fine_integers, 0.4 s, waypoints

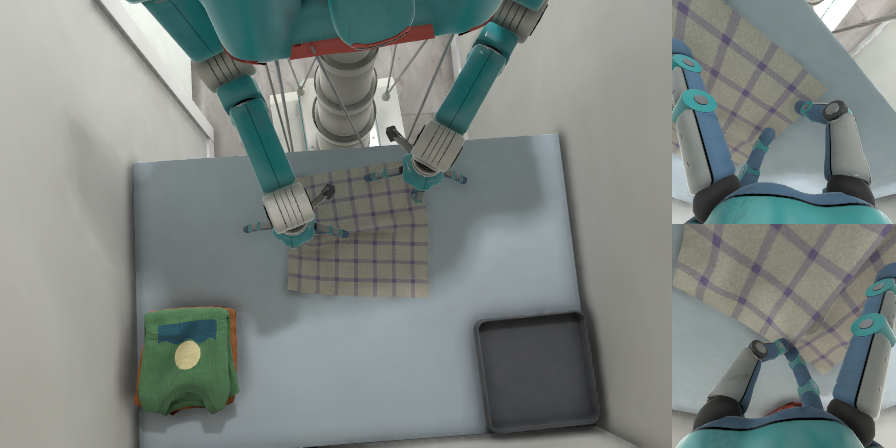R 346 -158 842, 7 -2 -100, 98 -21 8, 0, tips 0 -1 122, 98 0 107, 0 7 124, -98 0 106. L 276 98 833, 6 -5 -100, -98 17 -7, 36, tips 0 25 123, 98 0 107, 0 -24 123, -98 0 107. Base. Camera 482 -100 1932, -13 2 -99, 16 99 0
34576,-15758,84232,23940,19368,701,0,0,-97,12193,9767,0,10719,0,689,12432,-9802,0,10645,27579,9787,83295,-20096,23930,-1195,3564,0,2472,12323,9766,0,10721,0,-2432,12342,-9750,0,10716,0,0,0

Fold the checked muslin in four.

34604,-15759,84217,23937,19367,705,38,0,2946,9168,9939,0,10594,0,-3689,7367,-9831,0,10617,31329,9654,83957,-20599,23953,-1092,3985,0,2693,12317,9633,0,10854,0,-2637,12340,-9611,0,10854,0,0,0
